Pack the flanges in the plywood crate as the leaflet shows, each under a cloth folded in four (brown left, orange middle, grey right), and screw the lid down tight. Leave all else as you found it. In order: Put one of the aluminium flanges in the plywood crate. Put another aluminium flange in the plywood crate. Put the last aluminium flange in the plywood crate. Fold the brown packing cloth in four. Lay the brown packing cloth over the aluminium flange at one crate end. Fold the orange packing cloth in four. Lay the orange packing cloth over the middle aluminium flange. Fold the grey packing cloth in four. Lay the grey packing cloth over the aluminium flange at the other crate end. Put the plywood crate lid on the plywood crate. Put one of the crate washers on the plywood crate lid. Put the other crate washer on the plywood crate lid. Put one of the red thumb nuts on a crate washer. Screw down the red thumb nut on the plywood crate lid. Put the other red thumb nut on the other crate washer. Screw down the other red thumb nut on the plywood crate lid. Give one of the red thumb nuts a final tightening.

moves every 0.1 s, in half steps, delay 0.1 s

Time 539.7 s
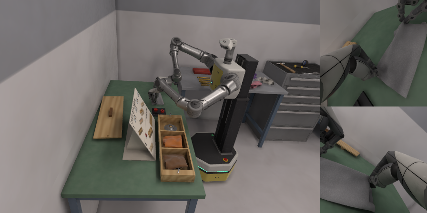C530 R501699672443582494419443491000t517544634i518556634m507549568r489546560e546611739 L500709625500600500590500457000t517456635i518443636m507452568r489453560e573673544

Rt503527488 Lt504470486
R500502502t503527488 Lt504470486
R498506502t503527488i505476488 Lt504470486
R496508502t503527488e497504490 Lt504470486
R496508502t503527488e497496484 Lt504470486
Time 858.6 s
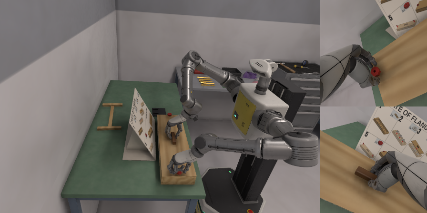C530 R535696492500599486400499494016t516534634i525565635m507566635r489566630e560598573 L539694424501600501598499518039t514477634i526421636m507422635r489456571e627608379

Rt494535485 L500498502498398500500
Rt494536485 L500496504496394500500
Rt494535485 L500496502496394500500e402492560
Rt494535485 L500498502498394500500
Rt494535485 L500498502498394498500e414502563
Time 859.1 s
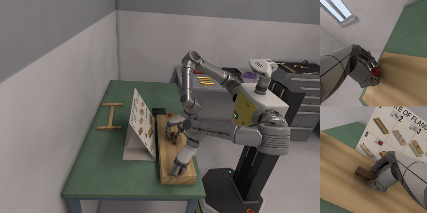C530 R535696492500599486400500494016t516534634i525565635m507566635r489566630e560598573 L539694424499600502541499591039t514477634i526421636m507422635r489456571e606607391

Rt494535485 L502500502498394496500
Rt494535485 L500498504498394498500e431514554
Rt494535485 L502500502498394498500
Rt494536485 L502498502498394498500
Rt494535485 L502500502500396498500e462532526
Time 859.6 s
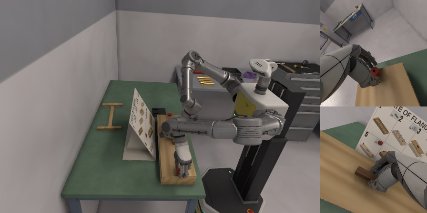C530 R535696492500599486400499494016t516533634i525565635m507566635r489566630e560598573 L539694424499600500447499585039t514477634i526421636m507422635r489456571e590611402

Rt494535485 L500500500500396498500
Rt494535485 L500498500500394498500
Rt494535485 L502498500500394500500e492536494
Rt494535485 L502500500500402500500
Rt494536485 L502500500502438500500
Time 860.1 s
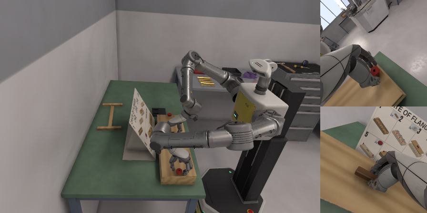C530 R535696492500599486400499494016t516534634i525565635m507566635r489566630e560598573 L539694424500600499400500505039t514476634i526421636m507422635r489456571e588619402

Rt494535485 L502500500502476500500
Rt494535485 L502500502500496500500
Rt494535485
Rt494535485
R504508500t494535485
Rt494535485 Lt500498500i500503500m500502500
R504510500t494535485 L502498502t501495500i500506500m500505500
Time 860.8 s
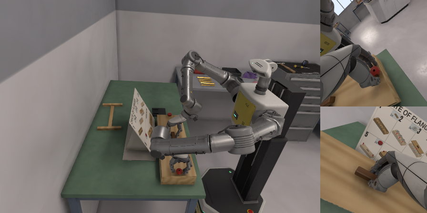C530 R535696492500599486400500494016t516533634i525565635m507566635r489566630e560598573 L539694424500600500400500495039t514476634i526422636m507422635r489456571e588620401

Rt494535485 Li500506500
Rt494535485 Lt501496500i500506500m500505500
Rt494535485 Lt501496500i500506500m500505500
Rt494535485 Li500502500m500505500
Rt494535485 Lt500501500i500503499m500501500
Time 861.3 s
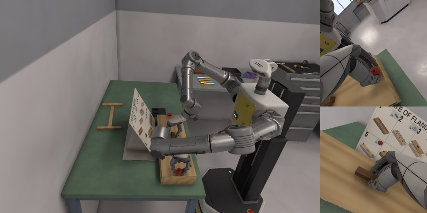C530 R535696492500599486400499494016t516533634i525565635m507566635r489566630e560598573 L539694424500600500400500495026t515471634i526429636m507428636r489456571e588620400

Rt494535485 Lt500495499i499505499m500503499r500500499
Rt494535485 Lt501490497i499507498m500505497r500500497
Rt494535485 Lt501486496i499508497m499507497
Rt494535485 Lt501487496i499508497r500500497
Rt494535485 Lt501488497r500500497
Rt494535485 Lt501488497i498508498r500500497
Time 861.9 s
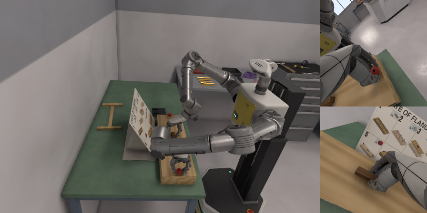C530 R535696492500599486400500494016t516533634i525565635m507566635r489566630e560598573 L539694424500600500400500495024t515469634i526430635m506429635r489456567e588620401

Rt494535485 Lt500488497r500500497
Rt494535485 Lt500488497r500499497
Rt494535485 L502498502500508500500t500488497r500499497
Rt494535485 L502498502500544500500t500488497r500499497
Rt494535485 L500498502500582500500t500488497
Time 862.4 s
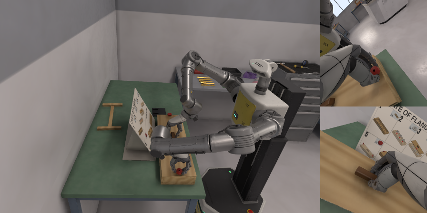C530 R535696492500599486400500494016t516533634i525565635m507566635r489566630e560598573 L539694424500600500400500509024t515469634i526430635m506429635r489455562e588619401

Rt494535485 L500498502498600500500t500488497r500499498e491468523
Rt494535485 L502496502498606500500t500488497
Rt494535485 L502496502498606500500t500488497m501506498r500498499
Rt494535485 L502498502500606500500t500488497
Rt494535485 L502498500500606500500t500487497e529466486
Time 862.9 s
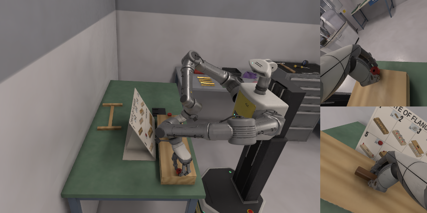C530 R535696492500599486400500494016t516533634i525565635m507566635r489566630e560598573 L539695424500600500450500587024t515469634i526430635m507429635r489453560e590610402

Rt494535485 L500496500498606500500t500488497
Rt494535485 L500496502498604500500t500487496
Rt494535485 L500498502500604500500t500487496
Rt494535485 L502496500500604500500t500487496i499507498
Rt494535485 L502496500500604502500t500487497e579494447
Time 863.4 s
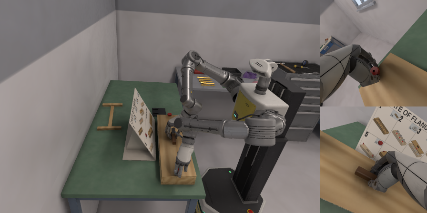C530 R535696492500599486400500494016t516533634i525565635m507566635r489566630e560598573 L539694424501600500545500589024t515470634i525431635m507429635r489453560e605605392

Rt494535485 L502498500502604502500t500486496
Rt494535485 L502496502502604500500t500486496
Rt494535485 L502496500502602500500t499486496
Rt494535485 L502498500502596500500t499487497i499506499e568518464
Rt494535485 L500496500502562502500t499487497
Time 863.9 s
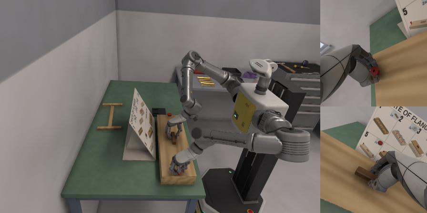C530 R535696492500599486400500494016t516533634i525565635m507566635r489566630e560598573 L539695424501600499599499515024t515470634i526431635m507429635r489453560e626607380

Rt494535485 L500496500504522502500t499487497
Rt494535485 Lt499486496
Rt494535485 L500498500502500500500t499486496
Rt494535485 Lt499486496
Rt494535485 Lt499486496
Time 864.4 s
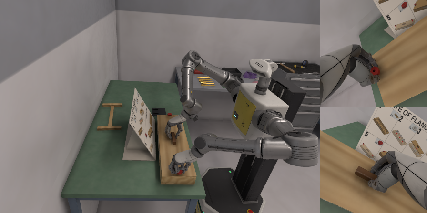C530 R535696492500599486400500494016t516533634i525565635m507566635r489566630e560598573 L539694424500600500600500504024t515470634i526431636m507429635r489453560e628608378

Rt494535485 Lt499489497i499505498m500504498
Rt494535485 L500496500500498500500t500496499i500502499m500502499
Rt494535485 Lt500501500i500499500m500499500
Rt494535485
Rt494535485 Li500499500m500499500
Rt494535485 Lt500500499i500499500m500499500
Rt494535485 Lt500502500i500497500m500497500
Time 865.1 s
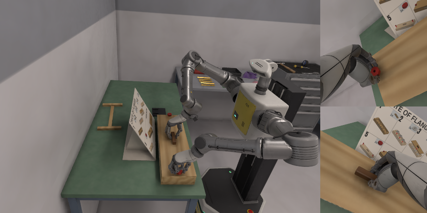C530 R535696492500599486400500494016t516533634i525565635m507566635r489566630e560598573 L539694424500600500600500505028t515473634i526429636m507428635r489453560e629608378

Rt494535485 Lt499506500i500493500m500494500r500501503
Rt494535485 Lt499506500i500493500r500501505
Rt494535485 Lt499503500r500501506
Rt494535485 L502500502500496500500t500499500r500501506
Rt494535485 L502500502500460498500t500499500r500501505e473504508
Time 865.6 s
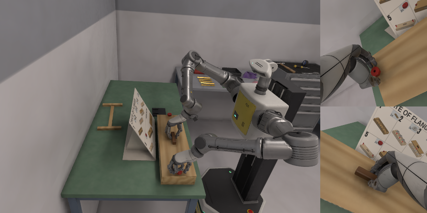C530 R535696492500599486400500494016t516533634i525565635m507566635r489566630e560598573 L539694424500600500600500506040t514478634i526422636m507422635r489455567e628608378

Rt494535485 L502500502500420500500r500502504
Rt494535485 L500498504498400500500r500502503
Rt494535485 L498496504498394500500
Rt494535485 L500498502498392500500r500500501
Rt494535485 L502498502496394500500e404498562
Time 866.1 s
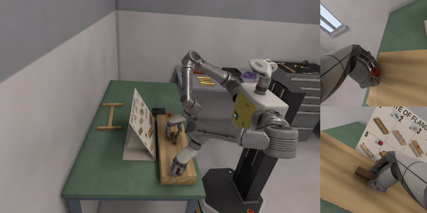C530 R535696492500599486400500494016t516533634i525565635m507566635r489566630e560598573 L539694424500600502560499580039t514477634i526421636m507422635r489457571e610607387

Rt494535485 L502498502496394498500e410498567
Rt494535485 L500498504498394498500
Rt494535485 L500500504498394498500e431518552
Rt494535485 L502500502498394498500
Rt494535485 L502500502498394498500
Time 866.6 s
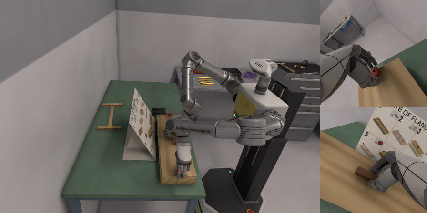C530 R535696492500599486400500494016t516533634i525565635m507566635r489566630e560598573 L539694424499600500467499594039t514477634i526421636m507422635r489456571e592609401

Rt494535485 L502500502500394498500e462532526
Rt494535485 L500500500500394500500
Rt494535485 L500500500500394500500
Rt494535485 L502500500500394500500e492538494
Rt494535485 L502498500500400500500
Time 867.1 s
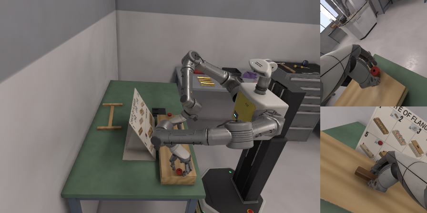C530 R535696492500599486400500494016t516533634i525565635m507566635r489566630e560598573 L539694424500600499403500524039t514477634i526421636m507422635r489456571e587618403

Rt494535485 L502498500502434500500
Rt494535485r501493497 L502500500502474500500
Rt494535485
Rt494535485r500494497 L500498502502500500500
Rt494535485r500495498
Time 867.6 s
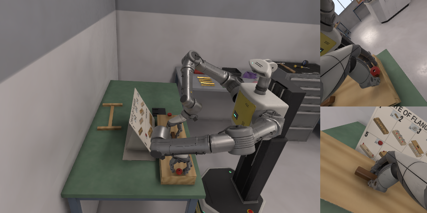C530 R535696492500599486400500494016t516533634i525565635m507566635r490566630e560598573 L539694424500600500400500495039t514477634i526421636m507422635r489456571e588621400

Rt494535485
Rt494535485 Lt500499500i500502499m500501500
Rt494535485 Lt501496500i500506499m500504500
Rt494535485 Li500505500
Rt494535485 Lm500505500
Rt494535485 Lt500497500i500504500m500505500
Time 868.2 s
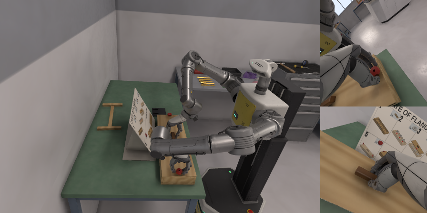C530 R535696492500599486400500494016t516533634i525565635m507566635r490566630e560598573 L539694424500600501400500495031t515473634i526427635m507426635r489456571e588621400

Rt494535485 Li500505500
Rt494535485 Lt500497500i500505500m500499500
Rt494535485 Lt500497501i500499500
Rt494535485 Lt501497501
Rt494535485 Lt500499499i499504499m500503499
Rt494535485 Lt500495498i499507499m499505499r500500497
Rt494535485 Lt500496498
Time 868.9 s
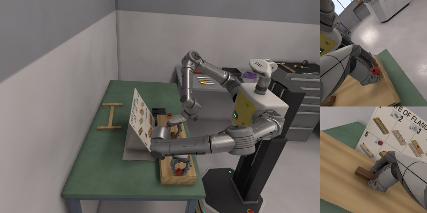C530 R535696492500599486400500494016t516533634i525565635m507566635r490566630e560598573 L539694424500600501400500495026t515470634i526429635m507427635r489456571e588621400

Rt494535485 Lt500494499r500500497
Rt494535485 Lt500493499i499506499m500504499r500500497
Rt494535485 Lt500491498i499506498m500505498r500500497
Rt494535485 Lt500490497i499507498r500500497
Rt494535485 Lt500489497i499508498m500506498r500500497
